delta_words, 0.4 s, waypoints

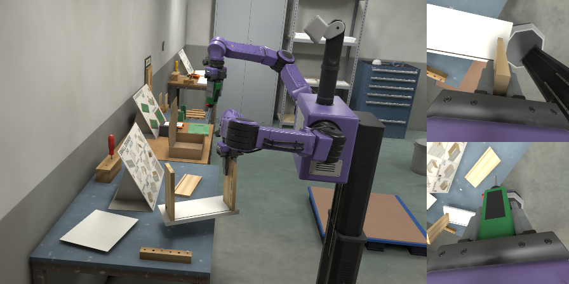R 34 416 1844, 0 100 0, 70 0 71, 46. L 107 644 1498, 3 100 2, 94 -3 35, 19. Base. Camera 878, 2 33 94, 100 -7 0

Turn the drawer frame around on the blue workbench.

R right 1 up 2 tipaway 0 close 10 L right 12 near 38 tipnear 1 cw 28 tipleft 2 close 19 B500500500
